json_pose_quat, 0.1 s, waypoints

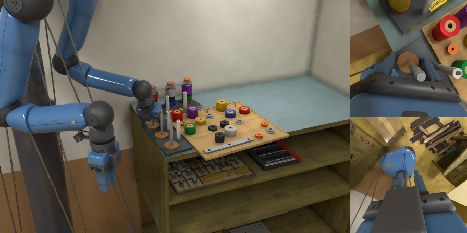R 239 -239 124, 0 0 -100, -15 -99 0, 30. L 228 316 31, 3 48 -88, 100 -7 0, 67. Base. Camera 623 -1095 808, -19 87 -46, 98 20 -1
{"right": {"position": [0.239, -0.239, 0.124], "rotation": [0.001, -0.997, 0.075, 0.000], "gripper": 0.030}, "left": {"position": [0.228, 0.316, 0.031], "rotation": [0.170, -0.707, -0.662, -0.183], "gripper": 0.067}, "base": [0.000, 0.000, 0.000]}

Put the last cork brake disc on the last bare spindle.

{"right": {"position": [0.240, -0.239, 0.124]}, "left": {"position": [0.228, 0.316, 0.035], "rotation": [0.169, -0.708, -0.662, -0.179]}}
